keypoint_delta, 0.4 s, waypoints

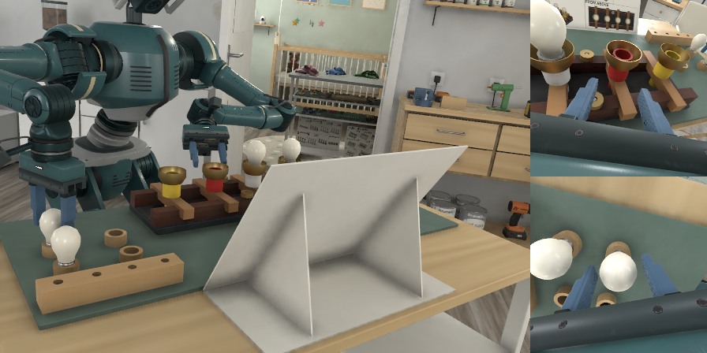R -332 377 818, 0 100 0, -87 0 49, 61. L -97 338 1156, 23 37 -90, -97 0 -25, 56. Base. Camera 444, 3 30 95, 100 -10 0

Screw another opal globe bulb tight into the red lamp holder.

R500502500465500520535500480 L500499500499501500499501500 B501500500
